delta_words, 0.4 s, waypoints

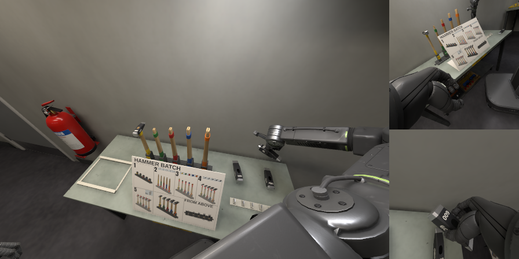R 391 564 418, -2 100 -8, 75 7 66, 24, tips 13 20 105, 20 57 106, 5 57 106, -8 35 48, -18 34 44. L -523 525 -10, 31 92 -23, -50 -5 -86, 23, tips 13 -21 105, 20 -58 105, 5 -57 105, -8 -34 55, -18 -33 49. Base. Head -25 44. Camera 762, 0 70 72, 100 0 0

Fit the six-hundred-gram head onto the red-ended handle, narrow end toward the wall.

R left 115 up 93 away 34 tipaway 2 ccw 28 tipleft 4 close 15t502522493i499488496m499488495r500500501l500500500 L right 0 tipaway 0 open 1t500500500i500500500m500501500r500500500l500500500 B500500500
